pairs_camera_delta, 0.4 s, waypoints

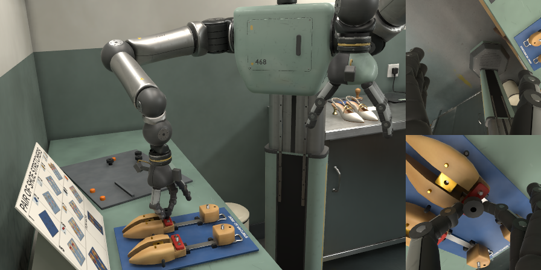R -102 210 1105, 7 94 33, 47 -32 82, 23, tips 0 -21 145, 23 79 145, 0 20 146, -23 86 141. L 297 -22 808, 4 96 29, -89 -10 45, 126, tips 0 76 145, 23 -74 147, 0 -74 147, -23 -74 147. Base. Camera 1429, -4 -96 -29

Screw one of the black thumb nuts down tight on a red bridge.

R: position x=+0 y=-1 z=+2 rotation rx=+2.2 ry=+52.5 rz=+15.2 grip=-15 thumb thumb_x=+0 thumb_y=+21 thumb_z=-8 index index_x=+0 index_y=+0 index_z=+0 middle middle_x=+0 middle_y=-29 middle_z=-14 ring ring_x=+0 ring_y=-4 ring_z=+3 | L: position x=+0 y=+0 z=+0 rotation rx=-0.1 ry=+0.0 rz=+0.0 | base forward=+0 left=+0 turn_left=+0.0
